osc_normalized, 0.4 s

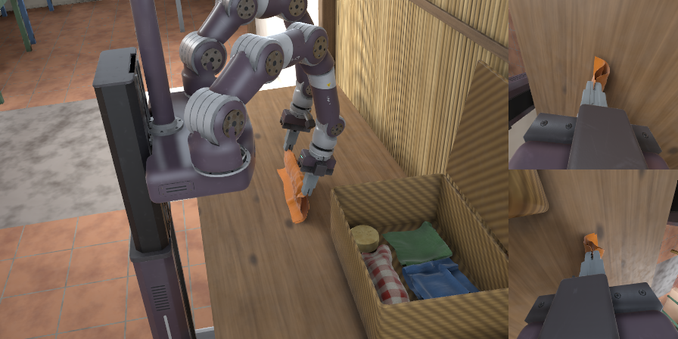R 307 56 107, -31 1 -95, -95 0 31, 2. L 305 311 109, -32 0 -95, 95 -1 -32, 3. Base. Camera 29 -1181 1011, 9 83 -54, 99 -15 -8

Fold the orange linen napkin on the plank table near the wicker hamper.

[0.131, -0.005, -0.112, 0.000, -0.019, 0.003, 1.00, 0.127, 0.000, -0.109, 0.008, -0.022, 0.001, 0.88, 0.000, 0.000, 0.000]
